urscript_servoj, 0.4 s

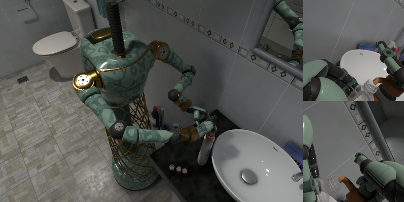R joints 71 1 89 58 -8 -10 -104, 473 179 230, 29 62 -73, 21 70 68, 0, tips 46 84 65, 19 40 48, 5 38 46. L joints 18 45 126 133 -25 90 -19, 422 176 205, 86 -35 -38, -31 -94 16, 24, tips 12 -21 105, 18 -57 105, 3 -58 106. Torso joints 728. Camera 723 -313 993, -55 37 -75, 59 80 -3
servoj([1.2424, 0.0216, 1.5461, 1.0173, -0.1392, -0.1731, -1.8098]) # right
rq_move(255) # right
set_thumb([0.046, 0.084, 0.065]) # right
set_index([0.019, 0.040, 0.048]) # right
set_middle([0.005, 0.038, 0.046]) # right
servoj([0.3175, 0.7776, 2.1950, 2.3158, -0.4377, 1.5680, -0.3245]) # left
rq_move(179) # left
set_thumb([0.012, -0.021, 0.105]) # left
set_index([0.018, -0.057, 0.105]) # left
set_middle([0.003, -0.058, 0.106]) # left
set_torso([0.728])

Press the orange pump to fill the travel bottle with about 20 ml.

servoj([1.2924, 0.0570, 1.5267, 1.1043, -0.1245, -0.1245, -1.7720]) # right
set_index([0.020, 0.042, 0.047]) # right
set_middle([0.005, 0.041, 0.044]) # right
servoj([0.3149, 0.7782, 2.1927, 2.3276, -0.4433, 1.5775, -0.3269]) # left
rq_move(226) # left
set_thumb([0.014, -0.035, 0.101]) # left
set_index([0.017, -0.048, 0.103]) # left
set_middle([0.004, -0.052, 0.103]) # left
